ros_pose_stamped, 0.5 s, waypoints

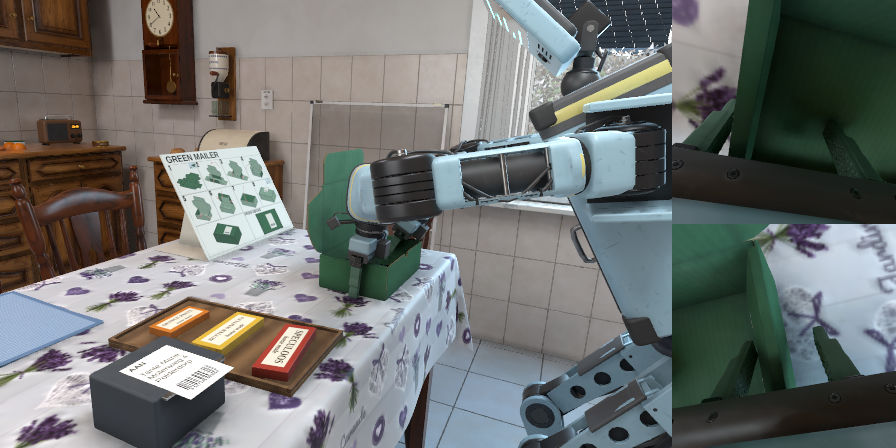R 510 -86 35, 50 -4 -86, -7 -100 0, 61. L 513 127 14, 9 -3 -100, -5 -100 3, 90. Base. Camera 201 1069 394, 37 -90 -24, -92 -38 3
right_pose: {position: {x: 0.5104, y: -0.0859, z: 0.0347}, orientation: {x: 0.965, y: -0.035, z: 0.260, w: 0.011}}
right_gripper: {position: 0.0609}
left_pose: {position: {x: 0.5130, y: 0.1270, z: 0.0143}, orientation: {x: 0.998, y: -0.027, z: 0.047, w: 0.015}}
left_gripper: {position: 0.0898}
base: {forward: 0.0000, left: 0.0000, turn_left: 0.000}

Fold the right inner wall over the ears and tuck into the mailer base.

right_pose: {position: {x: 0.5124, y: -0.0838, z: 0.0284}, orientation: {x: 0.966, y: -0.037, z: 0.255, w: 0.012}}
right_gripper: {position: 0.0072}
left_pose: {position: {x: 0.5123, y: 0.1273, z: 0.0085}, orientation: {x: 0.999, y: -0.026, z: 0.047, w: 0.007}}
left_gripper: {position: 0.0903}
